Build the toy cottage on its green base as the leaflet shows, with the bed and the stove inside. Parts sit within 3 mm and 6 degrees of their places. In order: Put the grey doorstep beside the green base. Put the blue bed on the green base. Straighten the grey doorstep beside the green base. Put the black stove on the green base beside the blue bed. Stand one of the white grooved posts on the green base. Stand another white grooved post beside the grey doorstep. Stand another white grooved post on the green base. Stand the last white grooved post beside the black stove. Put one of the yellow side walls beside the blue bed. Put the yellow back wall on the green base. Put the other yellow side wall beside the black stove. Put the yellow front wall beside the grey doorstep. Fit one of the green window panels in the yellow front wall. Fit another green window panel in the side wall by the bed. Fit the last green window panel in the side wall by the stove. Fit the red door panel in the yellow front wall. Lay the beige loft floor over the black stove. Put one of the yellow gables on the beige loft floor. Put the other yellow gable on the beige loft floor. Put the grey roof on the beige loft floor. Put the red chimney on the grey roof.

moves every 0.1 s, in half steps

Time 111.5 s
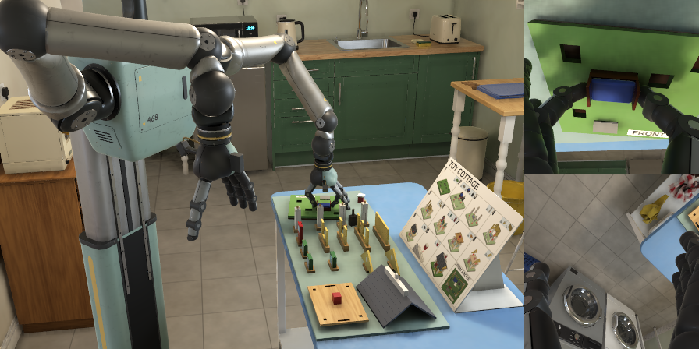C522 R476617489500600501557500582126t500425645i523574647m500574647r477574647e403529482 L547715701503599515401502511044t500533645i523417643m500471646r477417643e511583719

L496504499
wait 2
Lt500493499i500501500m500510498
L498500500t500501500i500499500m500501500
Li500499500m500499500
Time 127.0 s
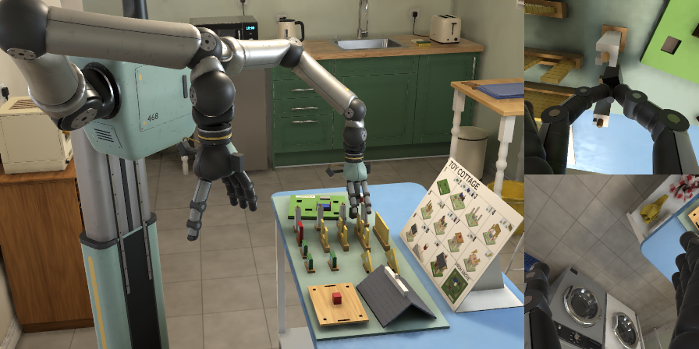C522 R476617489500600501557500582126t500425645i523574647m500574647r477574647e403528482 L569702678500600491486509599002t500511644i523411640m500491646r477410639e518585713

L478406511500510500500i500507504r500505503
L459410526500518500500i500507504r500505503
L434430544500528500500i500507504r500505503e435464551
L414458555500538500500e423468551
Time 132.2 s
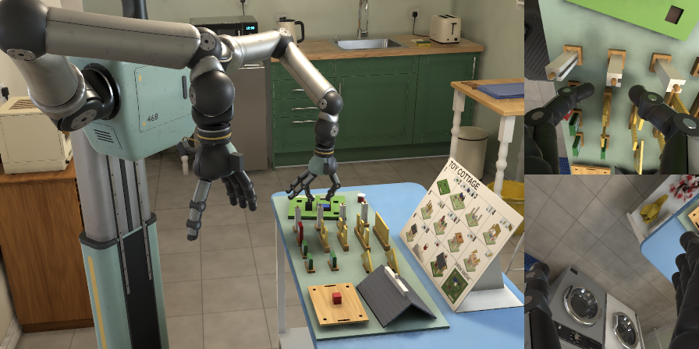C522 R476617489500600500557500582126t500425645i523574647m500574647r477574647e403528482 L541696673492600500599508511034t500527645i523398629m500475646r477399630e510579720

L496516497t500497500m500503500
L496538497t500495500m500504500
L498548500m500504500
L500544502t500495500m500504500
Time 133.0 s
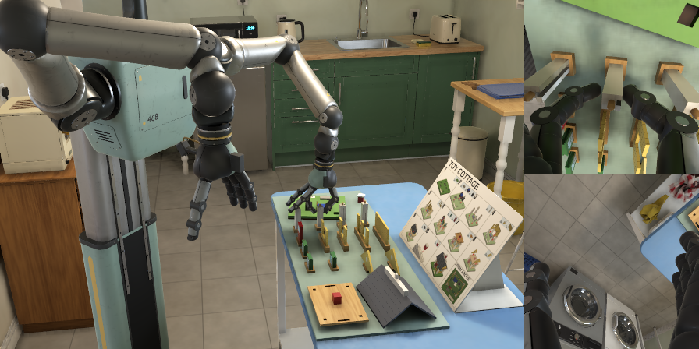C522 R476617489500600501557500582126t500425645i523574647m500574647r477574647e403528482 L541707673492600499599508511019t500519645i523398629m500482646r477399630e514583717

L498498500t500496500m500504500
Lt500496500m500504500
Lt500498499m500504498r500499499
Lt500494497i500504503m500511495r500501501
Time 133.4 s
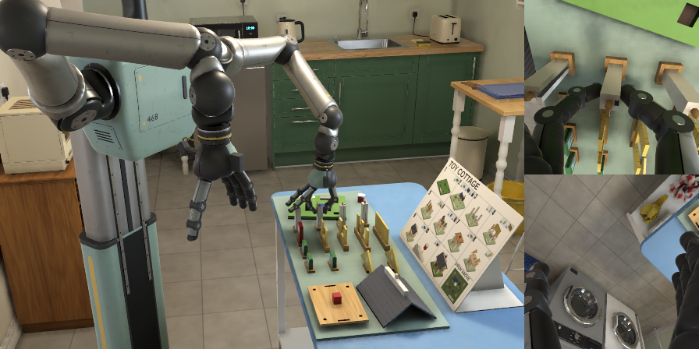C522 R476617489500600501557500582126t500425645i523574647m500574647r477574647e403528482 L541707673492600499599508511014t500517645i523398629m500484646r477399631e514583717

Lt500489495i500506505m500518492r500505504
Lt500488495i500506505r500507506
L498496500i500506505m500517493r500507506
L498484500i500506505r500506505
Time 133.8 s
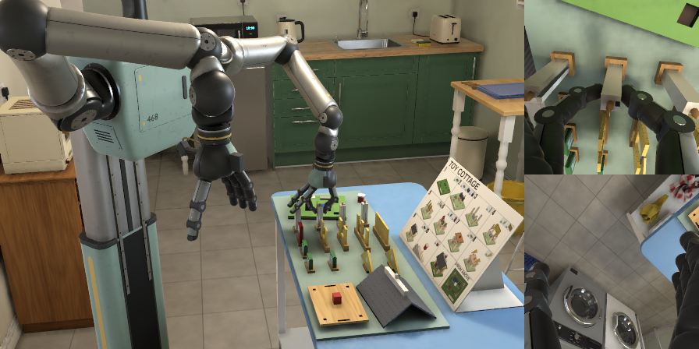C522 R476617489500600501557500582126t500425645i523574647m500574647r477574647e403528482 L541707673492600499599508511012t500516644i523405635m500486646r477406636e514583717

L498470500i500507505r500506504
L498458500500498498500i500507504
L498452502500494500500i500507504
L501460506502476500500i500507504r500504502
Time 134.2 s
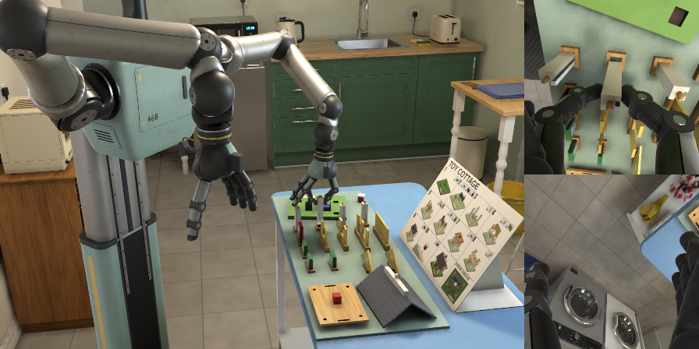C522 R476617489500600501557500582126t500425645i523574647m500574647r477574647e403528482 L541698673493600499599507515012t500516644i523413640m500486646r477411640e511580719

L507474509500456500500i500507504r500505503
L510486516500438500500i500507504r500505503
L513490518500424500500i500506503r500505503
L513492520500418500500
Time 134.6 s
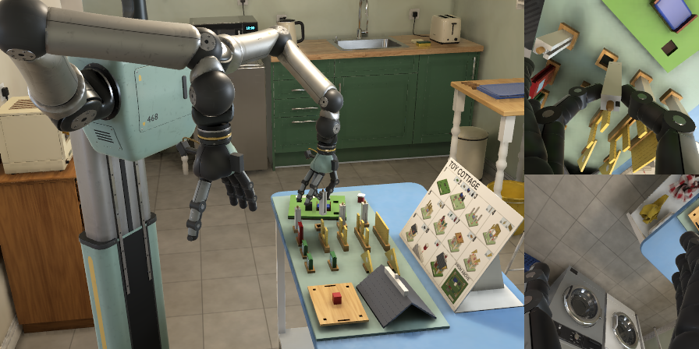C522 R476617489500600501557500582126t500425645i523574647m500574647r477574647e403528482 L544695677494600497579507561012t500516644i523420644m500486646r477417643e509577721

L513492520500416500500
Re504498501 L513494520500416500500e486498510
L513494520498416500500
L513496518498418500500
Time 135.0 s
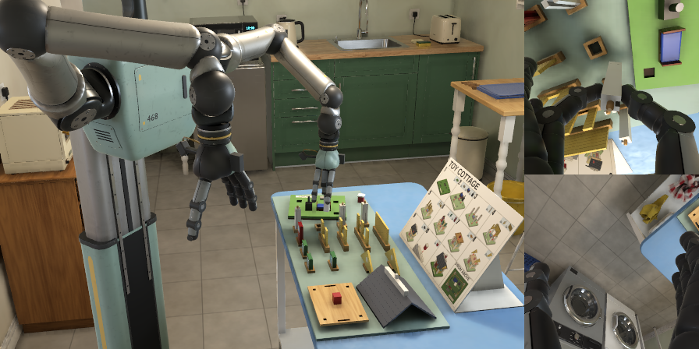C522 R476617489500600501557500582126t500425645i523574647m500574647r477574647e403528482 L548694681498600493528507596012t500516644i523421645m500486646r477418644e505576723

L511500522500418500500
L513500522500414500500
L513500520500416500500
L511500518500418500500
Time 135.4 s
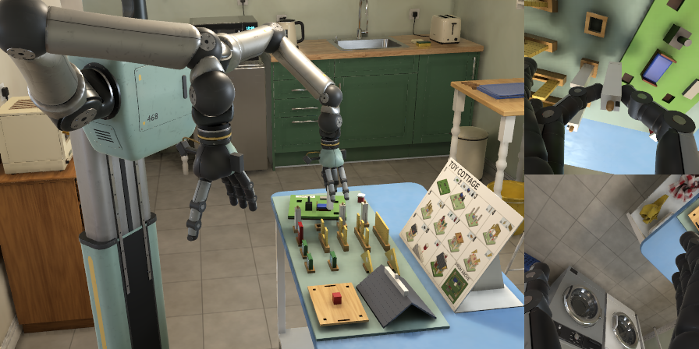C522 R476617489500600501557500582126t500425645i523574647m500574647r477574647e403528482 L551695686502600494466506594012t500516644i523421645m500486646r477418644e504575724

L513500518500416498500
L513502520500416498500
L513504520500416500500e504512501
L513506518500418500500
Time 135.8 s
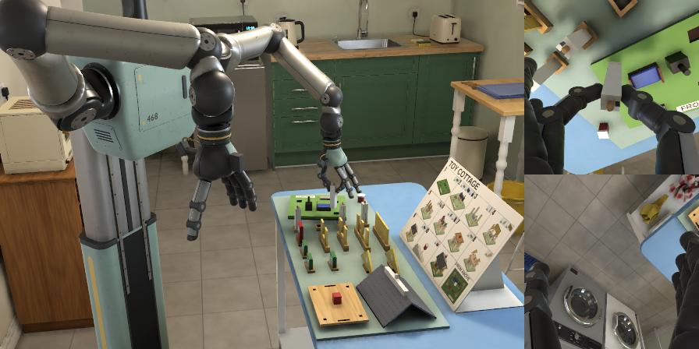C522 R476617489500600501557500582126t500425645i523574647m500574647r477574647e403528482 L554696690505600497417506555012t500516644i523421645m500486646r477418644e503576725

L512508516500424498500
L508510515502436500500
L507512509500450500500
L503514507500468500500
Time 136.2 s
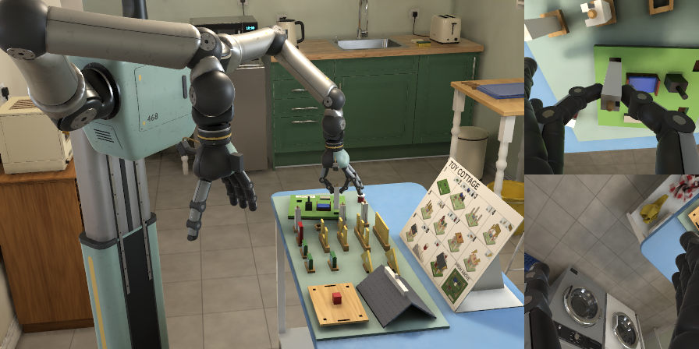C522 R476617489500600501557500582126t500425645i523574647m500574647r477574647e403528482 L557699693506600500401506514012t500516644i523421645m500486646r477418644e505577723

L499514504500484500500
L498508500
hold
hold
hold
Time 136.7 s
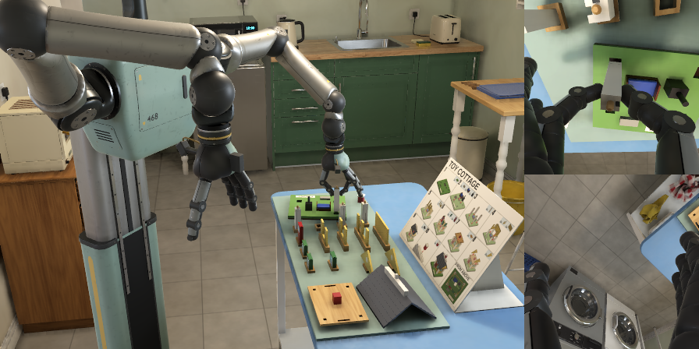C522 R476617489500600501557500582126t500425645i523574647m500574647r477574647e403528482 L557701693506600500401506510012t500516644i523421645m500486646r477418644e506578723

L498500500
L498504498
L497506495
L496506497
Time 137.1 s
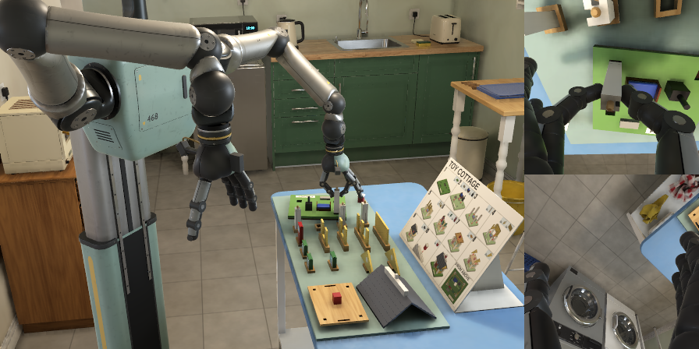C522 R476617489500600501557500582126t500425645i523574647m500574647r477574647e403528482 L557702693506600500401506510012t500516644i523421645m500486646r477418644e507578722

L498506500
L498506500
L496508499
L496508499
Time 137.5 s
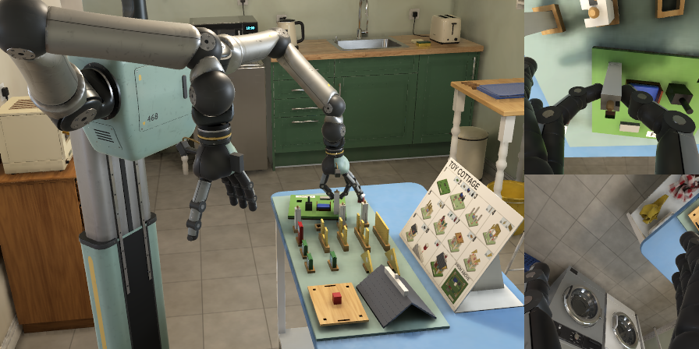C522 R476617489500600501557500582126t500425645i523574647m500574647r477574647e403528482 L557704693506600500401506510012t500516644i523421645m500486646r477418644e508579722

L498506500
L498506500
L498504500
hold
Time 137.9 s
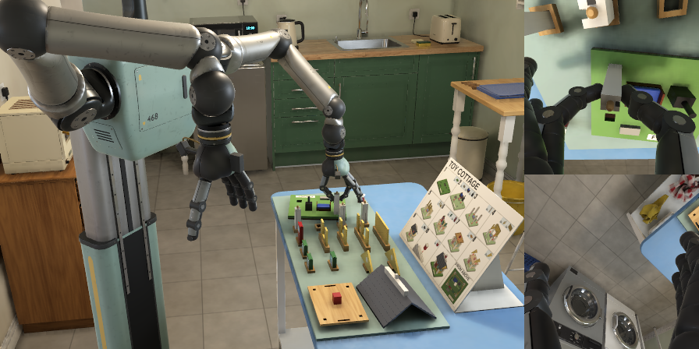C522 R476617489500600501557500582126t500425645i523574647m500574647r477574647e403528482 L557706693506600500401506510012t500516644i523421645m500486646r477418644e509579721

hold
L496500499t500491497m500513496
Lt500497499m500504499
Lt500501500m500499500
L498498500
Lt500501500
L498494500t500501500m500500499
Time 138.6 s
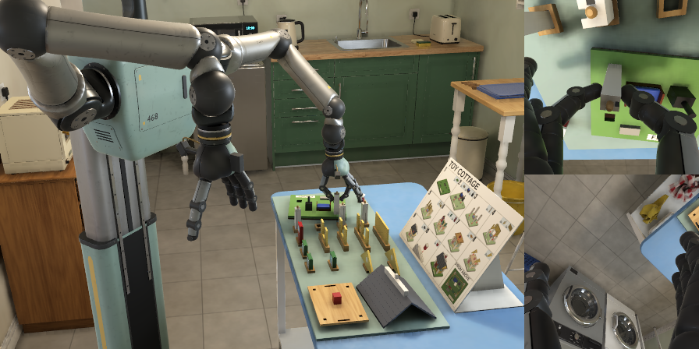C522 R476617489500600501557500582126t500425645i523574647m500574647r477574647e403528482 L557706693506600500401506510016t500517644i523421645m500484646r477418644e509579721

L498482500t500503500m500498500
L498468500t500508500i500492496m500493500r500493496
L498454498t500510500i500486492m500491501r500488493
L497448491500498500500t500507500i500486492r500488492
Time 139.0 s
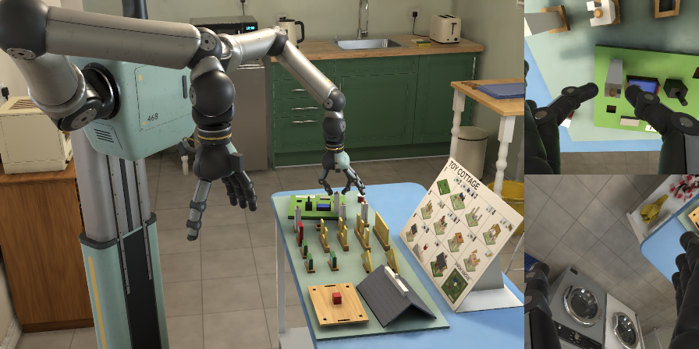C522 R476617489500600501557500582126t500425645i523574647m500574647r477574647e403528482 L557698693506600500401506510029t500524645i523413640m500477646r477410639e506577723

L501454466500488500500i500487491r500490493
L508468436500478502500i500488491r500492494
L512484423500474502500r500492493
L510498427500474502500i500494495r500494495
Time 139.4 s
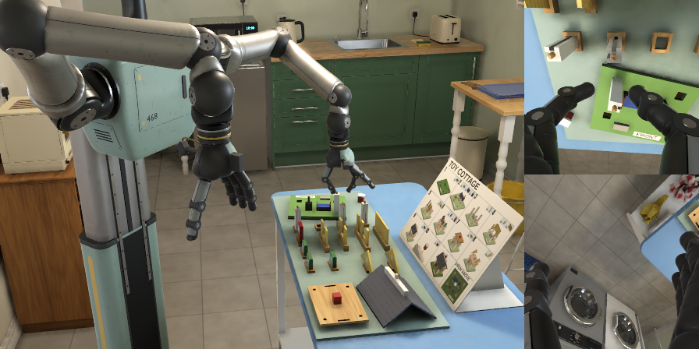C522 R476617489500600501557500582126t500425645i523574647m500574647r477574647e403528482 L559693679506600501400506494034t500527645i523400631m500475647r477401632e509578721

L503510454500484500500
L499516480500494500500r500496496
L497512495500498500500i500499499r500498498
hold
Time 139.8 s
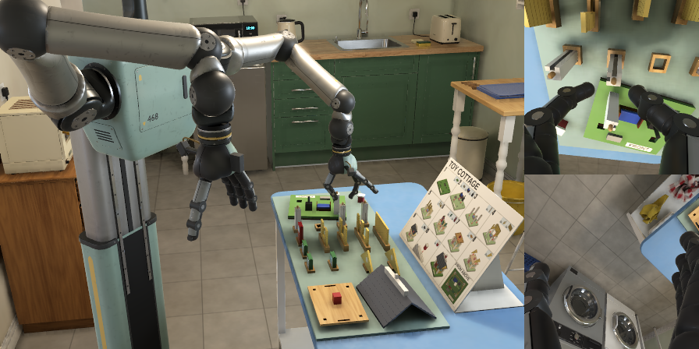C522 R476617489500600500557500582126t500425645i523574647m500574647r477574647e403528482 L560696675505600501401505489034t500527645i523398629m500475647r477400631e513581717

Lr500497497
hold
L498500500t500499500m500502500r500497498
L498518500t500496500m500505500
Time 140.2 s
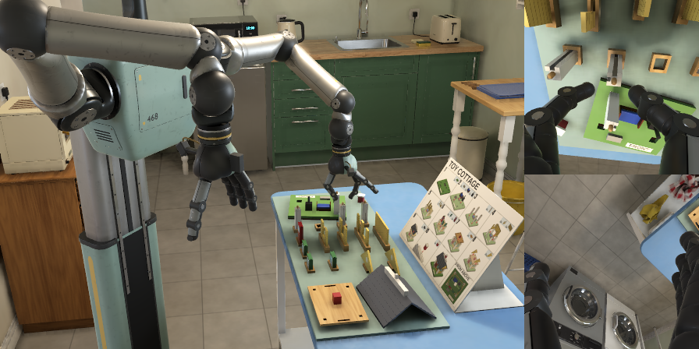C522 R476617489500600501557500582126t500425645i523574647m500574647r477574647e403528482 L560697675505600501401506489033t500526645i523398629m500475647r477399631e514581717

L496536499
L496546499t500496500m500505500
L498544500t500496500m500505500
L496530499t500496500m500505500
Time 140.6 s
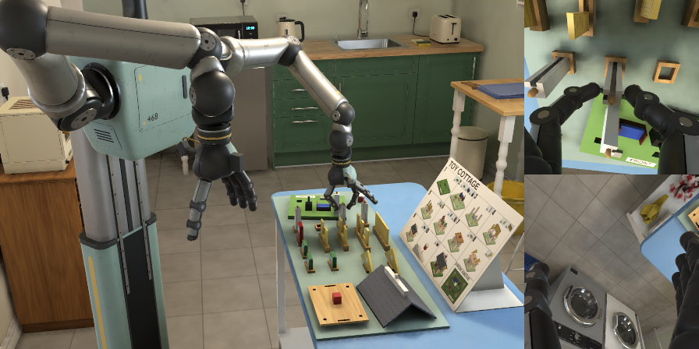C522 R476617489500600501557500582126t500425645i523574647m500574647r477574647e403528482 L560706675505600501401505489022t500522644i523398629m500481647r477398629e517584714

L496512499t500496500m500505500
Lt500496500m500505500
Lt500496500m500505500
L498498500t500496500m500505500
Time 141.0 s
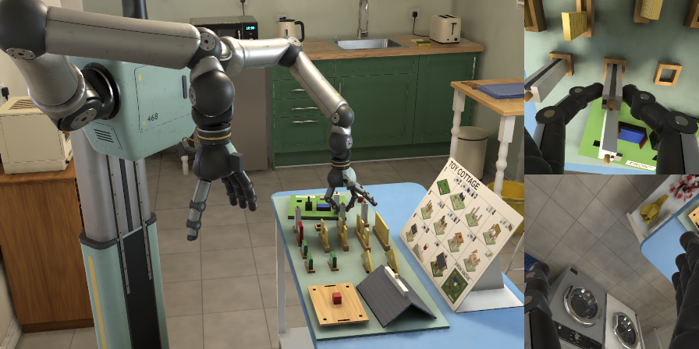C522 R476617489500600501557500582126t500425645i523574647m500574647r477574647e403528482 L560707675505600501401505489015t500518645i523398629m500486647r477397629e517585714

Lt500498499i500500501m500505498
Lt500494498i500503503m500512495r500505504
Lt500490496i500506505m500518491r500506505
Lt500488495i500506505m500518491r500506505
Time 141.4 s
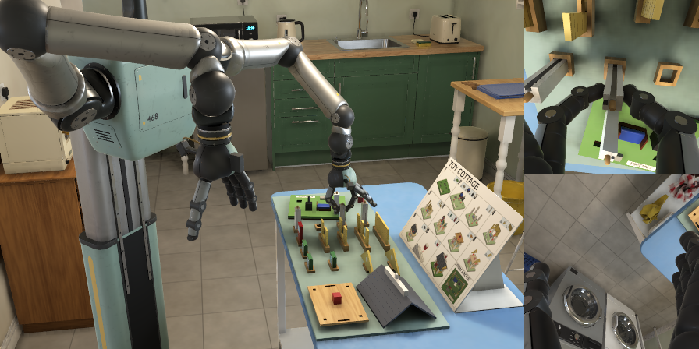C522 R476617489500600501557500582126t500425645i523574647m500574647r477574647e403528482 L560708675505600501401505489012t500518645i523401632m500488646r477402632e517585714

Lt500487495i500506505m500518492r500506505
L498494500i500506505r500506505
L498484500i500507505r500507505
L498468500i500507505r500507504
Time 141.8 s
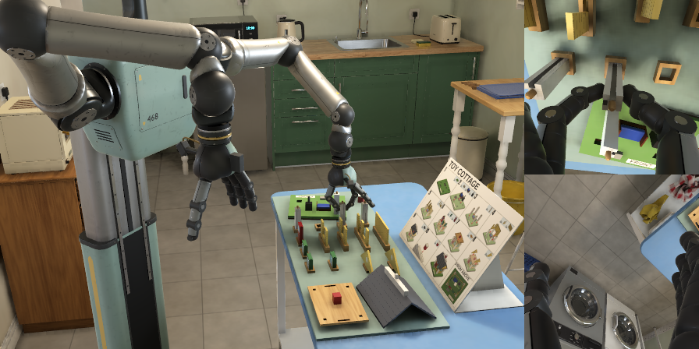C522 R476617489500600501557500582126t500425645i523574647m500574647r477574647e403528482 L560705675505600501401505489012t500517644i523408638m500488646r477409638e517584714

L498444502500502500500i500507504r500507504
L497424508500508500500i500507504r500507504
L497414520500526500500r500507504
L496416538500548500500i500506503r500507504
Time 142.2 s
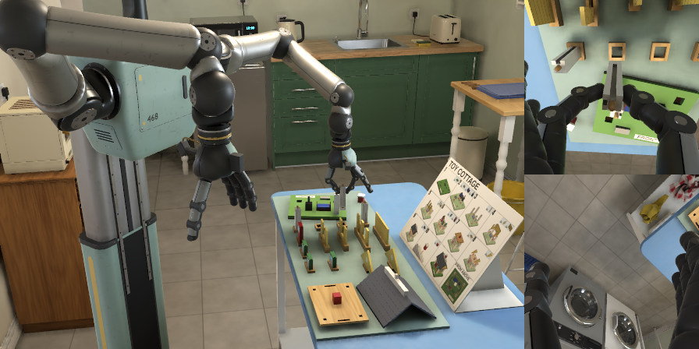C522 R476617489500600501557500582126t500425645i523574647m500574647r477574647e403528482 L560689678506600500400506503012t500517644i523415642m500488646r477417643e511579720

L496430552500566502500e454480533
L497450560502574502500e461490526
L498466562502580502500i500504502r500502501
L498480562500582502500
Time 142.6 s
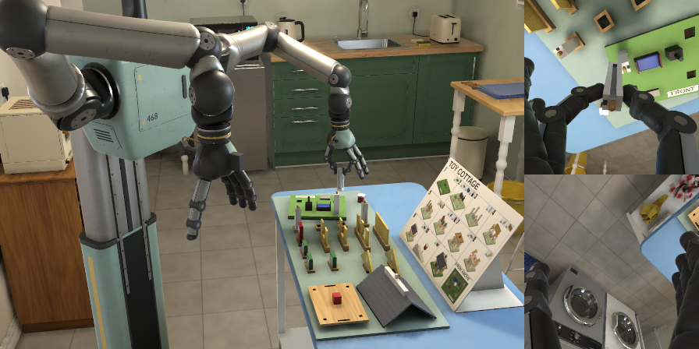C522 R476617489500600501557500582126t500425645i523574647m500574647r477574647e403528482 L560680691504600497417504556012t500517644i523420644m500488646r477421645e501575726

L496494564500582500500
L498504564502582500500
L496516566502582500500
L496528562502582500500
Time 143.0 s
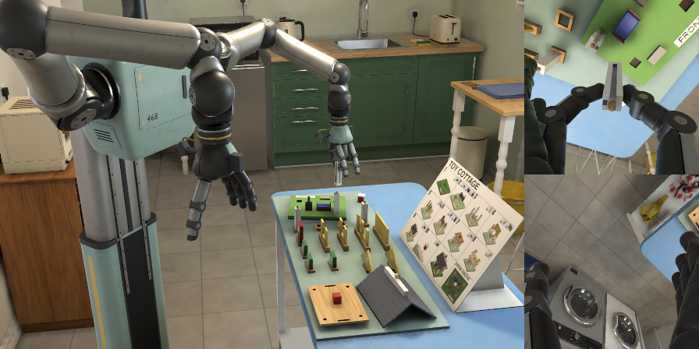C522 R476617489500600501557500582126t500425645i523574647m500574647r477574647e403528482 L559682705501600496464504593012t500517644i523422645m500488646r477421645e498572727

L497546560502576498500
L496562552502568498500
L496566538502548498500
L497562520500526500500
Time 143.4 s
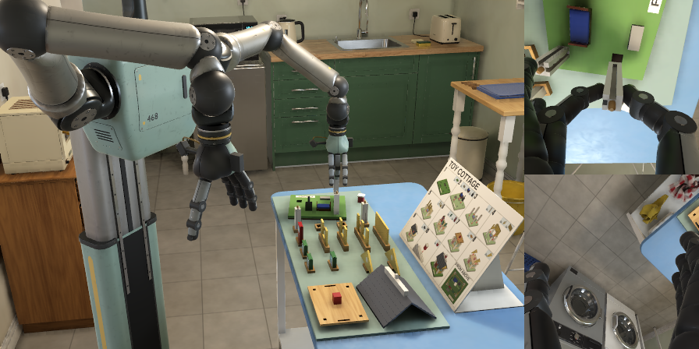C522 R476617489500600501557500582126t500425645i523574647m500574647r477574647e403528482 L559695715499600497507503600012t500517644i523422645m500488646r477421645e502574725

L497546508500512500500
L496526501
L496510497
hold
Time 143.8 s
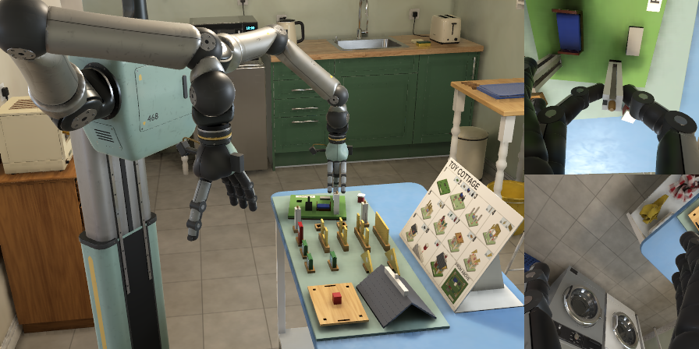C522 R476617489500600501557500582126t500425645i523574647m500574647r477574647e403528482 L559701715499600497510504599012t500517644i523422645m500488646r477421645e506576723

hold
hold
L498498500
L498502500
L498506500498500500500
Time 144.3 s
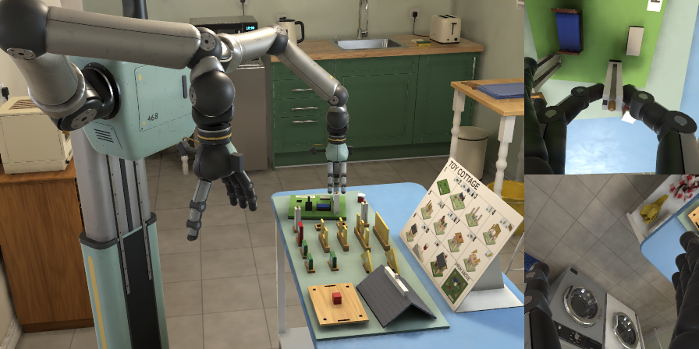C522 R476617489500600501557500582126t500425645i523574647m500574647r477574647e403528482 L559702715499600496510504599012t500517644i523422645m500488646r477421645e506576723

L498506500
L498506500
L496506499
L496506499
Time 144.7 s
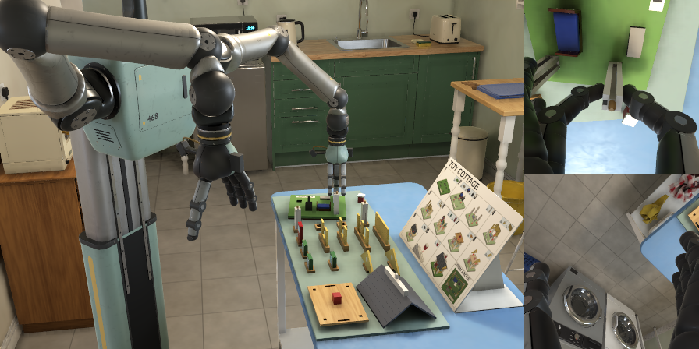C522 R476617489500600501557500582126t500425645i523574647m500574647r477574647e403528482 L559703716499600496510504599012t500517644i523422645m500488646r477421645e507577722

L498506500
L498506500
L496506499
L496506499
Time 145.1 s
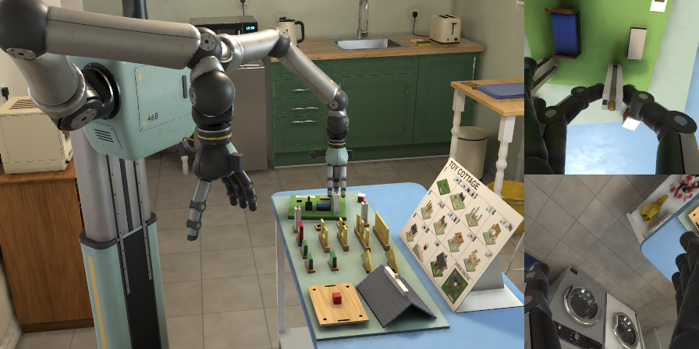C522 R476617489500600501557500582126t500425645i523574647m500574647r477574647e403528482 L559705716499600496510504599012t500517644i523422645m500488646r477421645e507578722

L498504500
hold
hold
Lt500491497m500513495
Lt500497499m500505499
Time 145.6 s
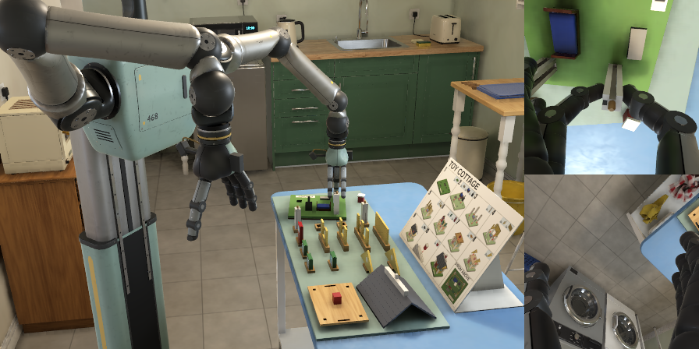C522 R476617489500600501557500582126t500425645i523574647m500574647r477574647e403528482 L559706716499600496510504599012t500517644i523422645m500487646r477421645e508578722

L496500499t500501500m500499500
hold
Lt500501500
Lt500501500m500500499
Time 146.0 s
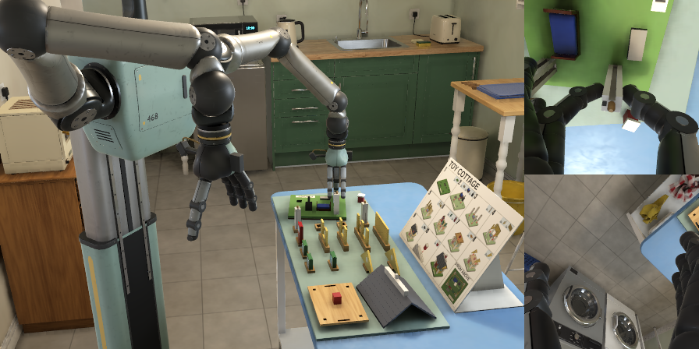C522 R476617489500600501557500582126t500425645i523574647m500574647r477574647e403528482 L559706716499600496510504599015t500519644i523422645m500486646r477421645e508578722

L498498500t500503500m500498500
Lt500508500i500492496m500491500r500492496
Lt500510500i500486492m500488500r500486492
Lt500507500i500483489m500491500r500483489
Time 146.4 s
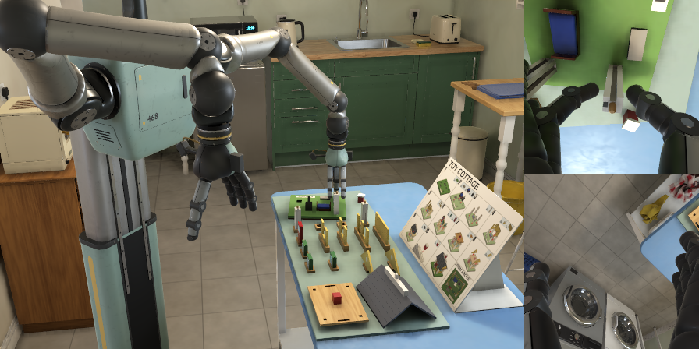C522 R476617489500600501557500582126t500425645i523574647m500574647r477574647e403528482 L559706716499600496510504599031t500526645i523413641m500477646r477412640e508578722

Lt500503500i500484489r500485489
Li500488491r500489492
Lr500493494
L498496500i500496497r500496497
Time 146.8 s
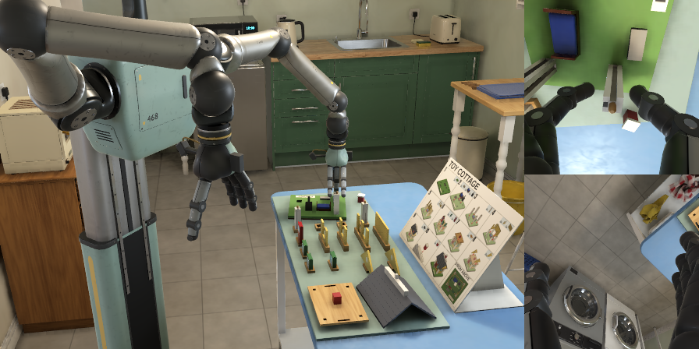C522 R476617489500600501557500582126t500425645i523574647m500574647r477574647e403528482 L559706716499600496510504599035t500528645i523399631m500475646r477399631e508578722

Lr500498498
L498494500
L498492500
L498484500i500499499r500497498
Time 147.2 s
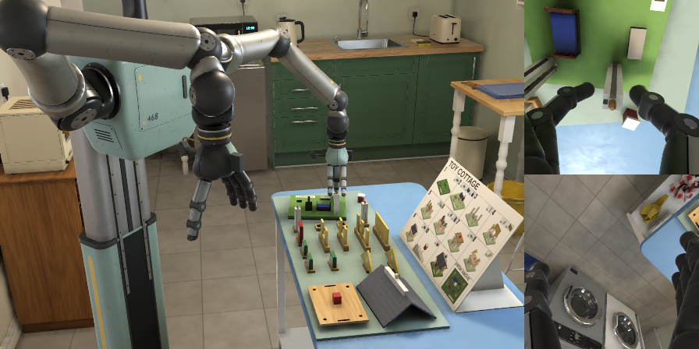C522 R476617489500600501557500582126t500425645i523574647m500574647r477574647e403528482 L559705716499600496510504599035t500528645i523398630m500475646r477400632e508578722

L496474499
L496454499r500497497
L498442498500502500500r500499499e475486518
L502450490500510500500
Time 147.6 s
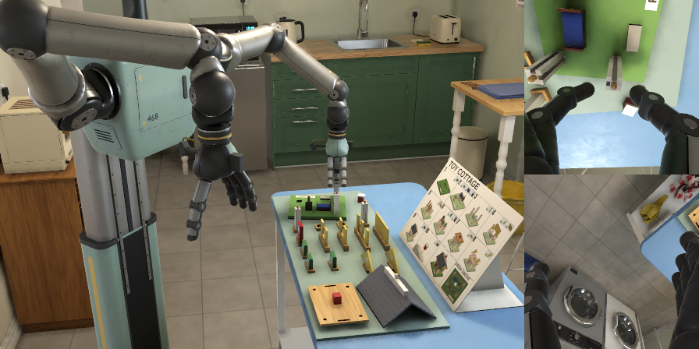C522 R476617489500600501557500582126t500425645i523574647m500574647r477574647e403528482 L559696715499600496511504599035t500528645i523399630m500475646r477397629e503575724

L508466477500522500500
L518480460500540502500
L527488442500558502500
L531492430500568500500
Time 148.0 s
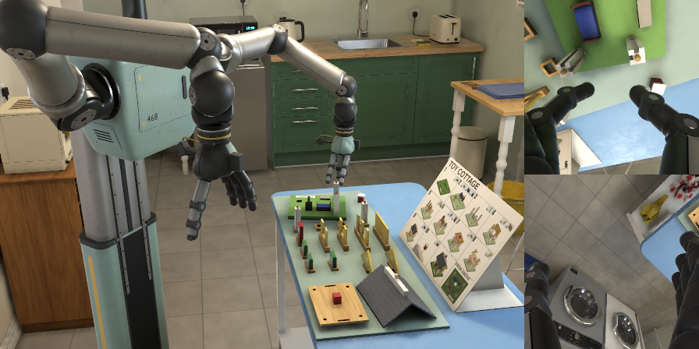C522 R476617489500600501557500582126t500425645i523574647m500574647r477574647e403528482 L564692705497600496544505589035t500528645i523399630m500475646r477397629e506576723

L534494426498574500500
L534496424498576502500
L532498426500574500500
L532502426500574500500
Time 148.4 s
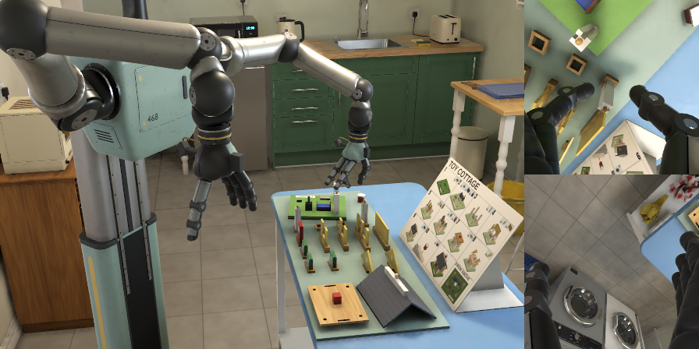C522 R476617489500600500557500582126t500425645i523574647m500574647r477574647e403528482 L572692689494600497586506551035t500528645i523399630m500475646r477397629e515582716

L531506434500568500500
L525508443500556500500
L517510454500546500500e535514461
L508512473500528500500
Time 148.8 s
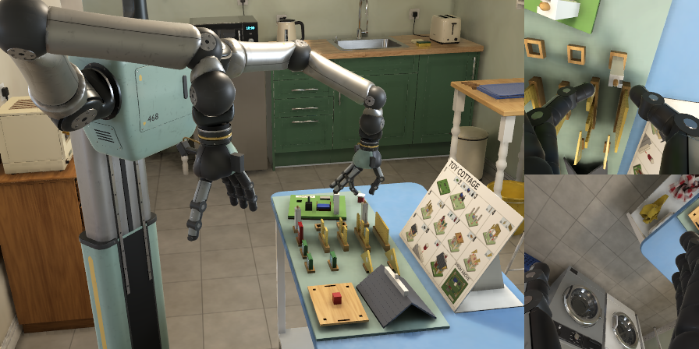C522 R476617489500600500557500582126t500425645i523574647m500574647r477574647e403528482 L578694678493600499599507514035t500528645i523399630m500475646r477397629e524587707

L502512488500512500500
L498508498
L498500500500500498500
hold
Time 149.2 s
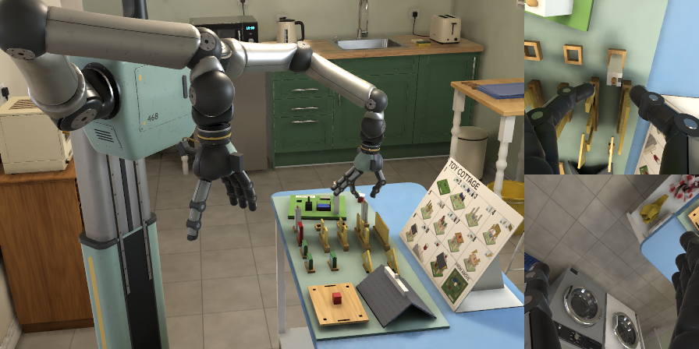C522 R476617489500600500557500582126t500425645i523574647m500574647r477574647e403528482 L578696677493600500599507511035t500528645i523399630m500475646r477397629e525587705

hold
L496518499t500499500i500499499m500501500
L496538499t500496500m500504500
L498548500
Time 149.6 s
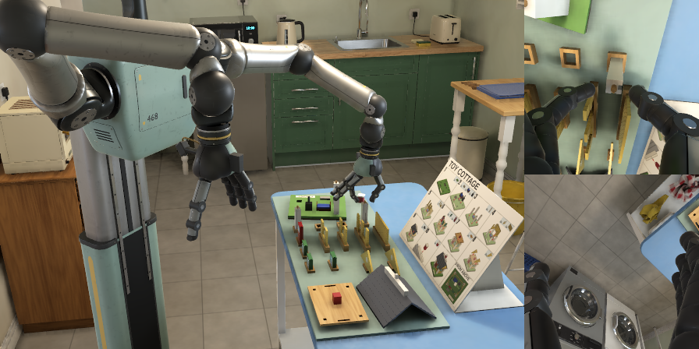C522 R476617489500600501557500582126t500425645i523574647m500574647r477574647e403528482 L578701677493600500599507511032t500526645i523399631m500476646r477397629e526589704

L498544500t500496500m500504500
L498530500t500496500m500504500
L498512500t500496500m500504500
Lt500496500m500504500
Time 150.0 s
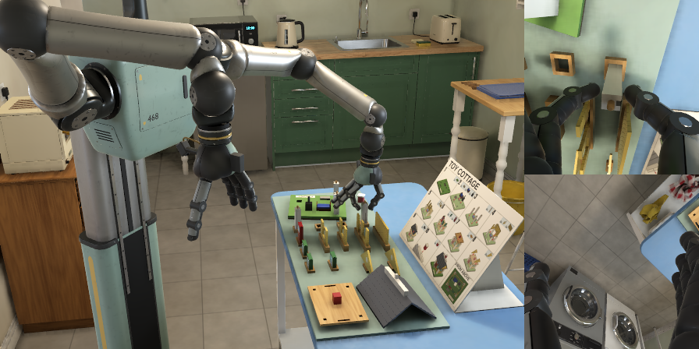C522 R476617489500600501557500582126t500425645i523574647m500574647r477574647e403528482 L578707677493600500599507511023t500522645i523399631m500481646r477397629e527592701

Lt500496500m500504500
Lt500496500m500504500
Lt500496500m500504500
Lt500496500m500504500
Lt500501500m500501500
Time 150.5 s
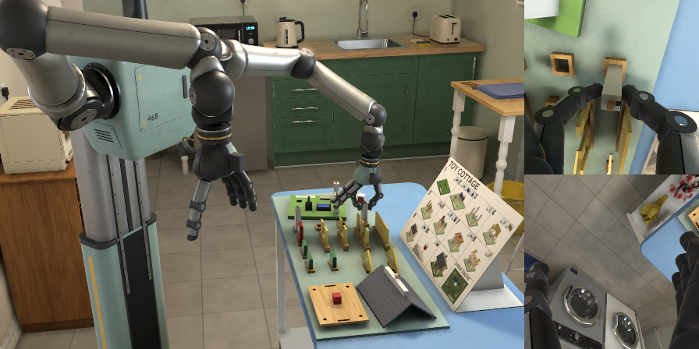C522 R476617489500600501557500582126t500425645i523574647m500574647r477574647e403528482 L578707677493600500599507511015t500518645i523399631m500485647r477397629e527592701

L496498499t500496498i500499499m500507497r500502502
Lt500492497i500502502m500514494r500506505
Lt500487495i500506505m500519492
Li500507506m500517493r500506505
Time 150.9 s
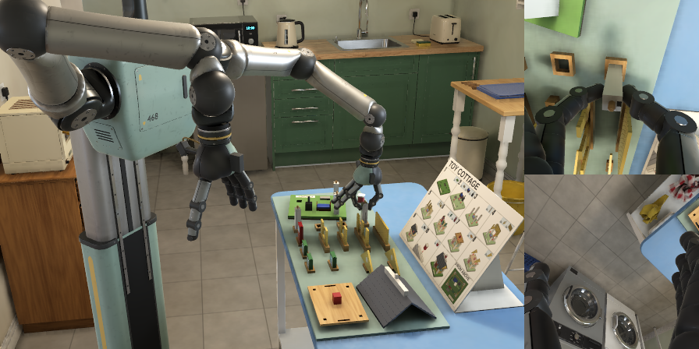C522 R476617489500600501557500582126t500425645i523574647m500574647r477574647e403528482 L578707677493600500599507511012t500517644i523401633m500487646r477402633e527592702

L498490500i500508506m500517493r500506505
L498476500r500506505
L494450501i500504503r500507505
L487422508
